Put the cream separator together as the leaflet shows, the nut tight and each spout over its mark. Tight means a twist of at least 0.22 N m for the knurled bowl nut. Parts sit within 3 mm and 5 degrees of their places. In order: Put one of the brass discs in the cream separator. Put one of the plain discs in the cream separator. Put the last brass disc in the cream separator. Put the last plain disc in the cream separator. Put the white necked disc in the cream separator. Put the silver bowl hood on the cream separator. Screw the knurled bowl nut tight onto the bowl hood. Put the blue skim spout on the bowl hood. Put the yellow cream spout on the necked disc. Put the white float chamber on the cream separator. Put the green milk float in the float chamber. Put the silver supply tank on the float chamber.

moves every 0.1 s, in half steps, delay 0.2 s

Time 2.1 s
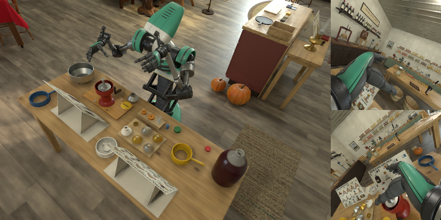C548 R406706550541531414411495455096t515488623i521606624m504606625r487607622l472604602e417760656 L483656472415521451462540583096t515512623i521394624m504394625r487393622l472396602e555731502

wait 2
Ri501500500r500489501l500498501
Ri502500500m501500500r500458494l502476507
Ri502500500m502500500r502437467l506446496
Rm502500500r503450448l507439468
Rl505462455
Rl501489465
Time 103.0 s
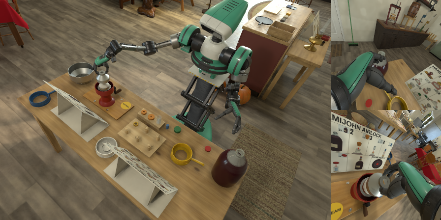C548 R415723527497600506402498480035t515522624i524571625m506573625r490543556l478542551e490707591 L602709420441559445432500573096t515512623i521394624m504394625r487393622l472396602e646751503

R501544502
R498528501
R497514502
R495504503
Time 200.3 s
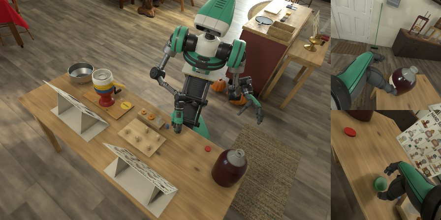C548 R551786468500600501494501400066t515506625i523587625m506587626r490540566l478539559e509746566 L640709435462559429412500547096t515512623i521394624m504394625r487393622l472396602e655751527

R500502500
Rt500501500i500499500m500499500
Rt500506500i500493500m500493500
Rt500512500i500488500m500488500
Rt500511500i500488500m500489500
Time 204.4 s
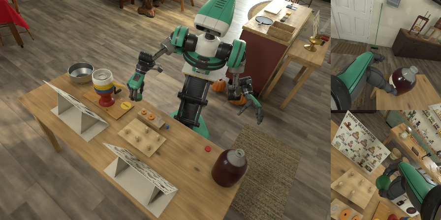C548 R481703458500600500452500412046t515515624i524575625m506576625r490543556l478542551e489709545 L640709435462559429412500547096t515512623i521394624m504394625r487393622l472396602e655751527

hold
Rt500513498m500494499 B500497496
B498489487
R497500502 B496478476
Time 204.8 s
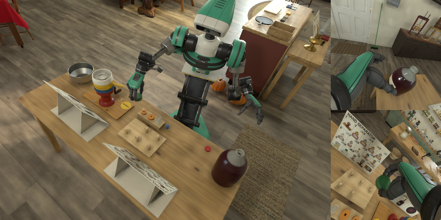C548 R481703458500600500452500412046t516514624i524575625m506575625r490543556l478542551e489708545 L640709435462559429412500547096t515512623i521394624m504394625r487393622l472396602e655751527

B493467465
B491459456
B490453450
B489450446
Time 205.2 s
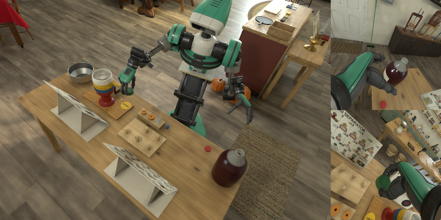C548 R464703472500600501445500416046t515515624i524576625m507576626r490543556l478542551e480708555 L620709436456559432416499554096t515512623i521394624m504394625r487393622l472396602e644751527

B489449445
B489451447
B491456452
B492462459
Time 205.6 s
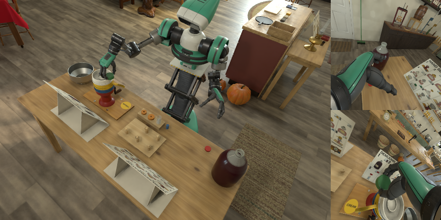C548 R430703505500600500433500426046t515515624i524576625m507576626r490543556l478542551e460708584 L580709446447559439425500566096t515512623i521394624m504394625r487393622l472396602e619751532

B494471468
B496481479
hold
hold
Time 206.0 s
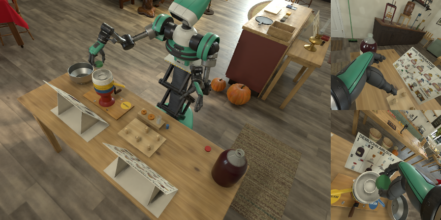C548 R410703531501600500426500433046t515515624i524576625m507576626r490543556l478542551e448708608 L553709457441559445432500573096t515512623i521394624m504394625r487393622l472396602e599751538

hold
hold
hold
R496504505
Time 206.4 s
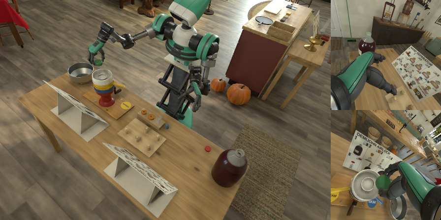C548 R410703532500600500425500434046t515515624i524576625m507576626r490543556l478542551e446708612 L552709456440559446433500574096t515512623i521394624m504394625r487393622l472396602e596751539

R501522502
R503544498
R502554499
R500550503
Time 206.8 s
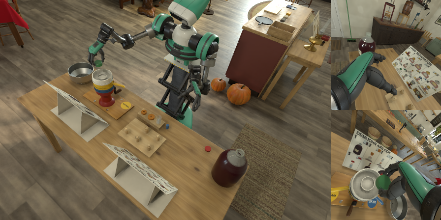C548 R410706533500600500425500434046t515515624i524576625m507576626r490543556l478542551e446709612 L551709457440559446433500574096t515512623i521394624m504394625r487393622l472396602e596751539

R500532503
hold
hold
hold
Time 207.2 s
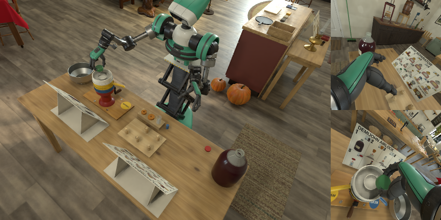C548 R410714533500600500425500434046t515515624i524576625m507576626r490543556l478542551e448715615 L551709457440559446433500574096t515512623i521394624m504394625r487393622l472396602e597751539

hold
hold
hold
R511510488
R522522475
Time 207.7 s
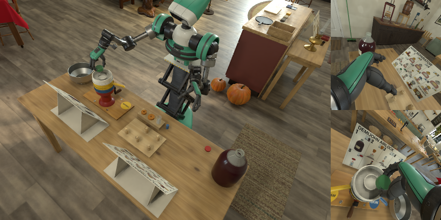C548 R410714533500600500425500434046t515515624i524576625m507576626r490543556l478542551e448715615 L552709457440559446433500574096t515512623i521394624m504394625r487393622l472396602e597751539

R524532471501500502500
R517534479
R509534489
R503528498
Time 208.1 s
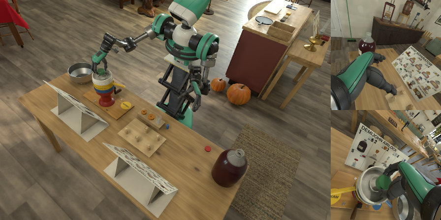C548 R413719528500600501425500434046t515515624i524576625m507576626r490543556l478542551e449717614 L552709457440559446433500574096t515512623i521394624m504394625r487393622l472396602e597751539

R500520500
R500516503
R501516502
R501512502
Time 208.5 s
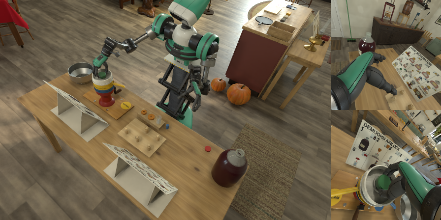C548 R414725527500600501425500434046t515515624i524576625m507576626r490543556l478542551e450719614 L552709457440559446433500574096t515512623i521394624m504394625r487393622l472396602e597751539

R500506500
hold
hold
hold
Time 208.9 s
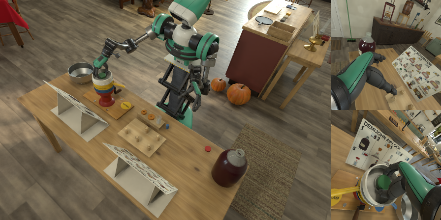C548 R414726527499600500425499434046t515515624i524575625m506575625r490543556l478542551e451720615 L552709457440559446433500574096t515512623i521394624m504394625r487393622l472396602e597751539

Rt500509499i499496499m500495499
Rt500503500i500499500m500498500
Rt500499500i500501500m500501500
Rt500499500i500502500m500502500
Rt500499500i500502500m500503500
Rt500498500i500503500m500503501
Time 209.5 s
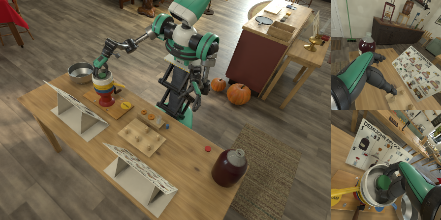C548 R414726527499600500425499434048t515513624i524576625m506575625r490543556l478542551e451720615 L552709457440559446433500574096t515512623i521394624m504394625r487393622l472396602e597751539

R500502500t500495500i500506500m500509501r500499501l500499501
Rt500494500i500507500m500512501r500499502
Rt500497500m500513501r500499505l500498505
Ri500503500m500505500r500499504l500499504
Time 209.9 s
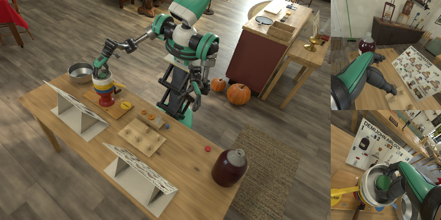C548 R414726527499600500425500434053t515510624i524580625m506577625r490543556l478541551e451721615 L552709457440559446433500574096t515512623i521394624m504394625r487393622l472396602e597751539

R501496502t500501500m500499500r500499507l501498504
R501476502m500497500l501499503
R500456500r500499504
R500446500l500500502
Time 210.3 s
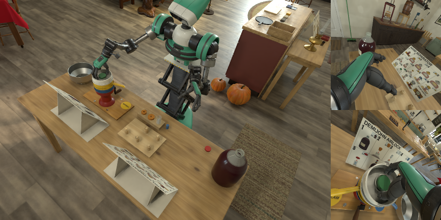C548 R414727527500600501425500434065t515507624i524585625m506588625r490541561l478539556e451721615 L552709457440559446433500574096t515512623i521394624m504394625r487393622l472396602e597751539

R500454500r500500501
R500470500l500500501
hold
hold
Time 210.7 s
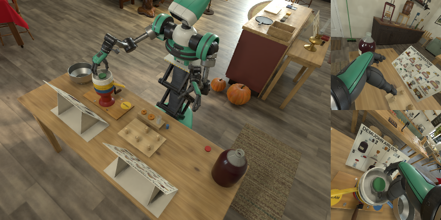C548 R414718528500600500425500434063t515508624i524585625m506586626r490540565l479539559e450716612 L552709457440559446433500574096t515512623i521394624m504394625r487393622l472396602e597751539

hold
Ri500501500
Rt500496501i499506501m500503500r499500503l501500502
Rt500488501i498513501m499510501r499502527l502496512
Rt500483499i497514500m498516500r497526551l499510539
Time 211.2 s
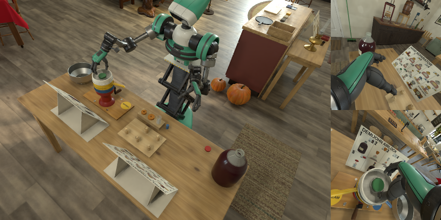C548 R414716527500600501425500434064t515508624i524586625m506586626r490540566l479539559e449716612 L552709457440559446433500574096t515512623i521394624m504394625r487393622l472396602e597751539

Rt500485497i498513498m498516499r495556550l494542546
Rt500492498r498562526l490564529
Rl495551505
Rr502518498l499525494
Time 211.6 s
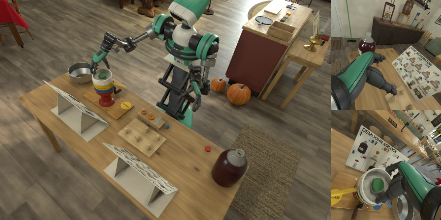C548 R414716527500600501425500434096t515490623i521604625m504603626r486578623l475562607e449716612 L552709457440559446433500574096t515512623i521394624m504394625r487393622l472396602e597751539

Rl501510495
R494498509498504501500t500510501i500495501m500494500r500494500l500494502
R482498523493510500500t500511501i500489501m500488500r500488500l500489504
R468496542486518500500t500513501i500488501m500487501r500489500l500492503
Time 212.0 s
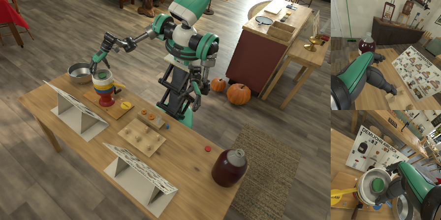C548 R414716528500600501425500434096t515488623i521605624m504606625r488607622l473601604e449716612 L552709457440559446433500574096t515512623i521394624m504394625r487393622l472396602e597751539

R455496558481526501500t500512500i500489500m500487500r500489500l500495502
R448496568480530502500t500512500i500489500m500488500r500489500l500492501
R446496569477530502500t500512500i500489500m500488500r500489500l500486501
R446496569477530502500t500512500i500489500m500488500r500489500l500488500e499518564
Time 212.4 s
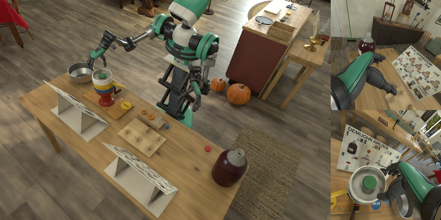C548 R406716538498599488415492448066t515507624i521588626m504587625r488589622l473587609e448720622 L552709457440559446433500574096t515512623i521394624m504394625r487393622l472396602e597751539

R446498569478532500500t500510500i500489500m500488500r500488500l500491500e502516562
R446502569478532500500t500509500i500489500m500495500r500489500l500496500
R446506569478532500500t500502500i500494500m500495500r500494500l500497500
R446510569478532503500t500503500i500496500m500497500r500496500
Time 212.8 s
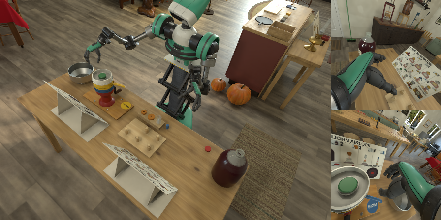C548 R396715550493597475407485467041t515519624i521576626m504574625r488576622l473574610e449723632 L552709457440559446433500574096t515512623i521394624m504394625r487393622l472396602e597751539

R447514567478532503500i500498500m500499500
R448520568478530500500t501507499i500495499m500498499
R448524568478530500500t500501500i500499500m500499500
R446528569477532502500i500501500
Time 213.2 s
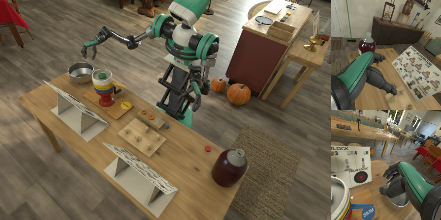C548 R384717563485591462402480491033t515523624i521570626m504571625r488570622l472572609e452728642 L552709457440559446433500574096t515512623i521394624m504394625r487393622l472396602e597751539

R447534567478532503500t500498500
R447538567480532502500
R448544568478532500500e530526518
R448550568477532502500e530526515
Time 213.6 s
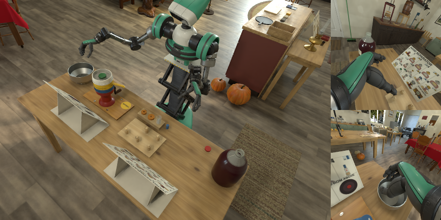C548 R373723577475584452403480516032t515523624i521570625m504570625r488570622l472572609e458734649 L552709457440559446433500574096t515512623i521394624m504394625r487393622l472396602e597751539

R448558568477532502500
R447562567478532500500
R448566566480532502500
R448570566478532503500
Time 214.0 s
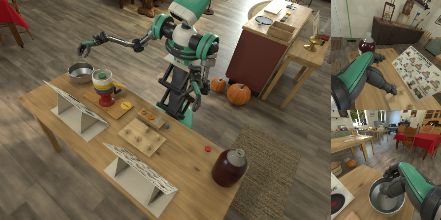C548 R362733591463575446410484540032t515523624i521570625m504570625r488570622l472572609e464739652 L552709457440559446433500574096t515512623i521394624m504394625r487393622l472396602e597751539

R448572566477532502500
R450572564477532502500
R450570562480532502500e506508477
R457560554481528501500
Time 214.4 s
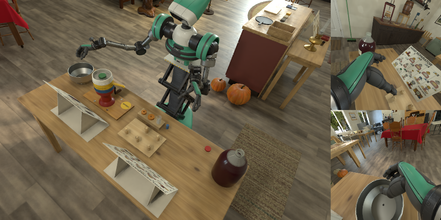C548 R351747604450566444421492561032t515523624i521570625m504570625r488570622l472572609e469744649 L552709457440559446433500574096t515512623i521394624m504394625r487393622l472396602e597751539

R465546541486522500500
R477528526491514501500
R491512511
R500502503498502501500
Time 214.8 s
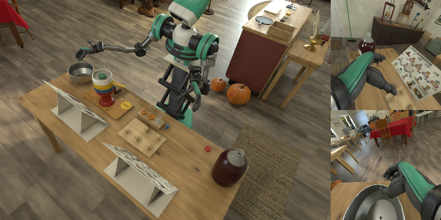C548 R342759615440559446433499574032t515523624i521570625m504570625r488570622l472572609e469745645 L552709457440559446433500574096t515512623i521394624m504394625r487393622l472396602e596751539

hold
hold
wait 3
R489512491
R479526480502500499500
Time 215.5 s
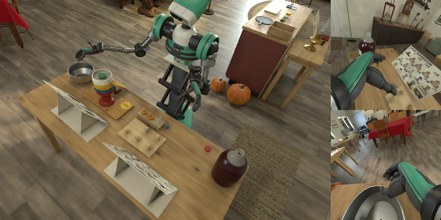C548 R342759616439558446434500575032t515523624i521570625m504570625r488570622l472572609e469745644 L552709457440559446433500574096t515512623i521394624m504394625r487393622l472396602e597751539

R476538476
R480542478
R488544486
R495542496
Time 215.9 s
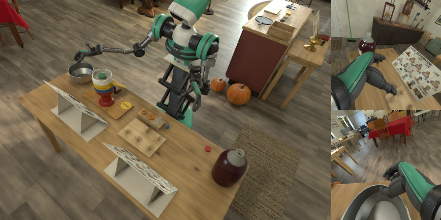C548 R338764613439559447434500575032t515523624i521570625m504570625r488570622l472572609e466743640 L552709457440559446433500574096t515512623i521394624m504394625r487393622l472396602e597751539

R500540500
R500536500
R500522500
hold
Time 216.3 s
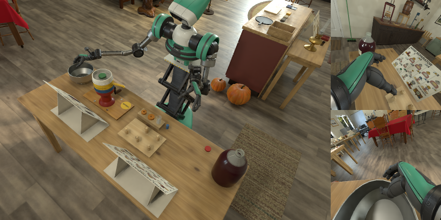C548 R336774611439559447434500575032t515523624i521570625m504570625r488570622l472572609e465742636 L552709457440559446433500574096t515512623i521394624m504394625r487393622l472396602e597751539

hold
Rt500502500i500497500m500497500r500496500l500497500
Rt500504500i500495500m500495500r500494500l500495500
Rt500504500i500495500m500495500r500494500l500495500
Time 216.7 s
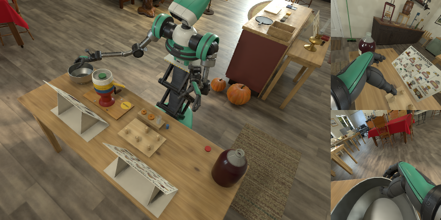C548 R336776611439559447434500575032t515523624i521570625m504570625r488570622l472572609e465742636 L552709457440559446433500574096t515512623i521394624m504394625r487393622l472396602e597751539

Rt500504500i500494500m500495500r500494500l500495500
Rt500503500i500495500m500495500r500494500l500494500
Rt500503500i500494500m500495500r500494499l500494500
Rt500504500i500494500m500495500r500494499l500494500
